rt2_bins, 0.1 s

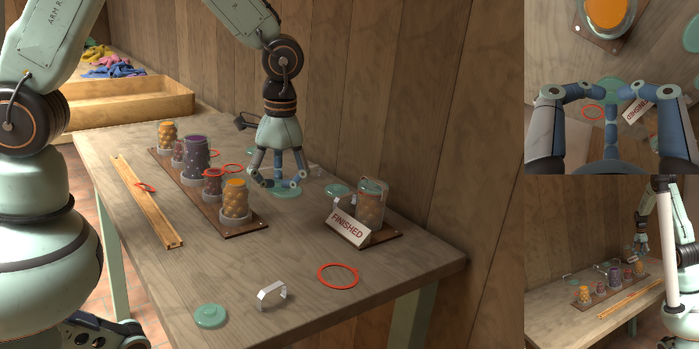R 376 -184 113, 1 -1 -100, 100 0 1, 17, tips 0 -17 131, 14 8 132, -14 7 132. Base. Camera -39 -840 491, 45 79 -42, 87 -49 2

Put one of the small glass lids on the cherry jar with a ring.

0 123 146 132 128 128 128 251 128 128 128 128 128 128 128 128 128 128 128 128
